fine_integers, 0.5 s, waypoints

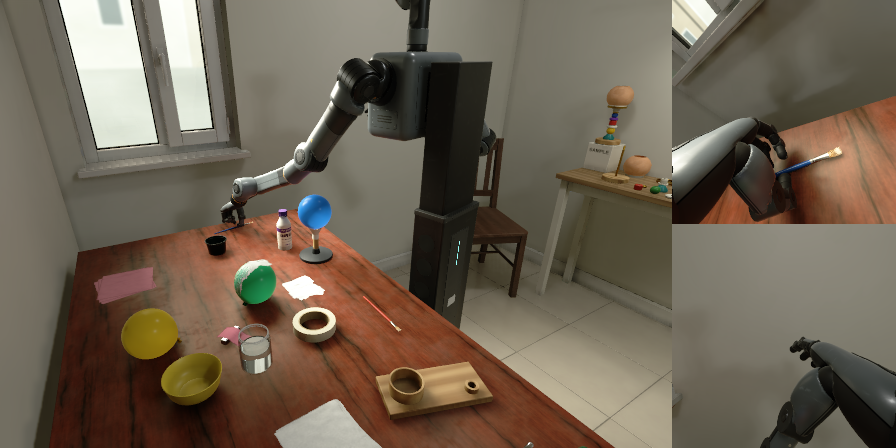R 533 -318 369, 67 48 -56, 72 -61 34, 96, tips 17 -36 107, 32 130 106, 6 131 107, -20 131 104. L 649 360 10, 0 -2 -100, -98 -21 0, 9, tips 17 -29 108, 26 -64 109, 6 -44 75, -13 -41 67. Base. Camera -709 1047 648, 67 -62 -40, -68 -73 -1
53289,-31758,36917,-23455,-13422,-14208,9600,1657,-3617,10665,3181,12983,10645,560,13097,10700,-2050,13058,10368,64893,36043,993,24272,-19694,207,896,1713,-2851,10772,2555,-6437,10861,560,-4358,7525,-1312,-4053,6699,0,0,0

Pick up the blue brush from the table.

53301,-31771,36903,-23452,-13423,-14208,9600,1624,-3714,10506,3167,12942,10664,560,13097,10694,-2013,13144,10357,64890,36005,-365,24230,-19738,188,905,1751,-2896,10763,2547,-6460,10902,560,-4359,7535,-1314,-4054,6723,-3,0,-1
